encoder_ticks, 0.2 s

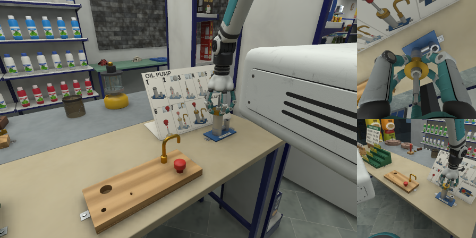R joints 5 53 94 0 33 151, 616 -45 125, 0 0 -100, -91 -40 0, 47, tips 0 -32 146, 31 -10 146, 19 26 146, -18 25 146, -30 -10 146. Torso joints 864. Camera -13 351 420, 86 -30 -42, -33 -94 -1
2103,2646,3123,2052,2424,3766,47,0,-32,146,31,-10,146,19,26,146,-18,25,146,-30,-10,146,864

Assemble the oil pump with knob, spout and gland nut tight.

2103,2648,3122,2052,2422,3944,48,0,-33,146,32,-10,146,20,26,146,-18,26,146,-31,-10,146,864
